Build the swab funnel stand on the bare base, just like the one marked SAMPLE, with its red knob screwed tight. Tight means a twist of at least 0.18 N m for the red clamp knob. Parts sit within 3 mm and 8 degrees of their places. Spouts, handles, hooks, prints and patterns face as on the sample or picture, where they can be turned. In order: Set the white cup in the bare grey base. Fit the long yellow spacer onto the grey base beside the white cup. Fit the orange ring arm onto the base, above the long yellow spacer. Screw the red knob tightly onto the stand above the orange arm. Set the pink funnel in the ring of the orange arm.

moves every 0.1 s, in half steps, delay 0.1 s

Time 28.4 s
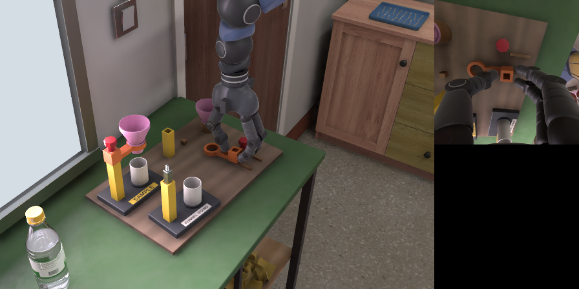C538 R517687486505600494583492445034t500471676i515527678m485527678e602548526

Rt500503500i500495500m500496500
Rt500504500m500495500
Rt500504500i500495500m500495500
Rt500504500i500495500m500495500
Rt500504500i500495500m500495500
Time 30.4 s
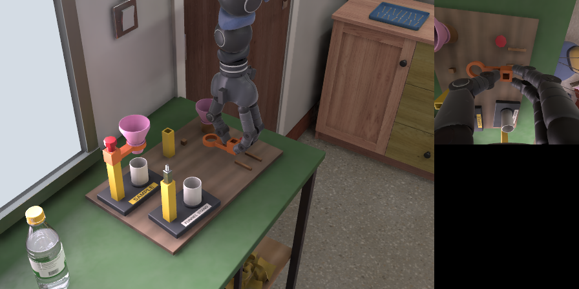C538 R515676483505600494576493436020t500477676i515519678m485519678e603542523

R482458472502536500500
R482462470502538500500
R481464466502538500500
R478464464502536500500
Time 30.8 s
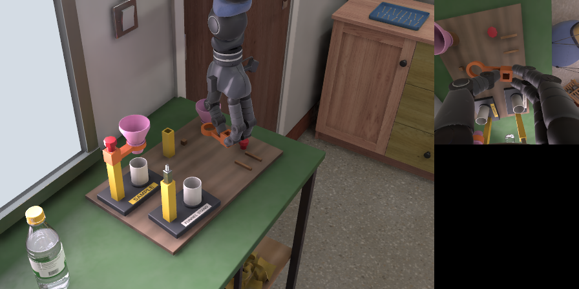C538 R510667476504600495552494415020t500477676i515519678m485519678e599537520

R476464465502536500500
R478466464502536500500
R478468464502536501500
R478470462500536502500
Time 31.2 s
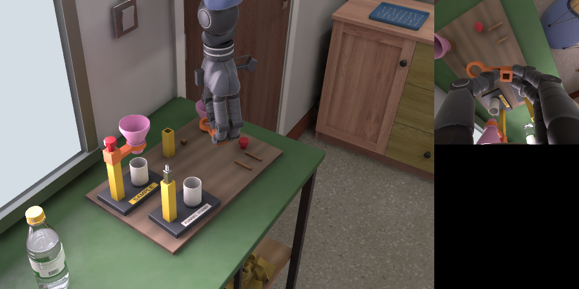C538 R505660469503600497526496404020t500477676i515519678m485519678e593531516

R476470463500536500500
R476470463502536500500
R475472461502536501500
R475472459500536502500
